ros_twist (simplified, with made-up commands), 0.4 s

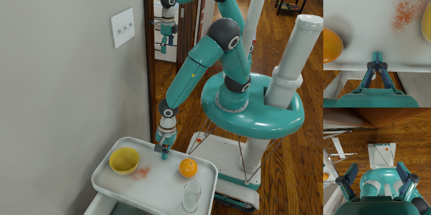R 431 72 997, 0 0 -100, 0 -100 0, 96. L 269 531 746, 0 13 -99, 100 0 0, 0. Camera 95 1013 1415, 28 -72 -63, -93 -37 0

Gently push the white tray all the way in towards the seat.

right_twist: {linear: {x: 0.000, y: 0.000, z: 0.000}, angular: {x: 0.00, y: 0.00, z: 0.00}}
right_gripper: {position: 0.096}
left_twist: {linear: {x: 0.001, y: 0.020, z: 0.000}, angular: {x: 0.00, y: 0.00, z: 0.00}}
left_gripper: {position: 0.000}
